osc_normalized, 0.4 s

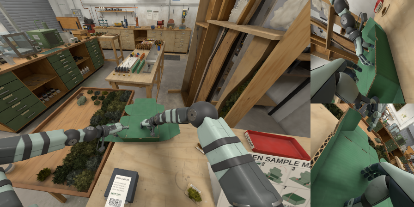R 554 65 14, 2 0 -100, 49 87 1, 70, tips 12 -2 104, 18 81 105, 4 80 105, -11 81 102. L 497 213 75, 33 -14 -93, -50 82 -29, 46, tips 13 1 101, 13 -79 102, 5 -36 62, -8 -34 56. Base. Head 0 43. Camera 133 3 664, 73 0 -68, 0 -100 0

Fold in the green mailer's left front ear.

[0.002, -0.001, -0.001, 0.000, 0.000, 0.000, -0.96, 0.000, 0.000, 0.000, 0.000, 0.000, 0.000, -0.001, 0.009, -0.001, 0.000, 0.000, 0.000, 0.045, -0.384, 0.003, 0.000, 0.000, 0.000, -0.11, 0.000, 0.000, 0.000, 0.000, 0.000, 0.000, 0.000, 0.000, 0.000, 0.000, 0.000, 0.000, 0.000, 0.000, 0.000, 0.000, 0.000]
